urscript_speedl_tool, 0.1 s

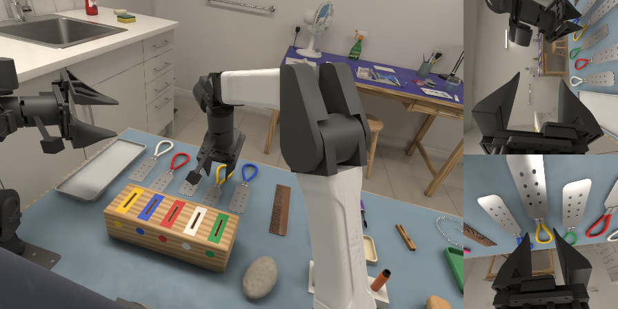R 19 443 535, 12 94 33, -96 3 27, 45. L -212 294 499, 81 11 57, -16 99 3, 75. Camera 489, 7 57 82, 99 -13 0

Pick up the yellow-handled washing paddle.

speedl(in_tool([0.016, 0.005, 0.084, -0.03, -0.04, 0.08]), a=5) # right
rq_move(100) # right
speedl(in_tool([0.000, 0.000, 0.000, 0.00, 0.00, 0.00]), a=5) # left
rq_move(0) # left
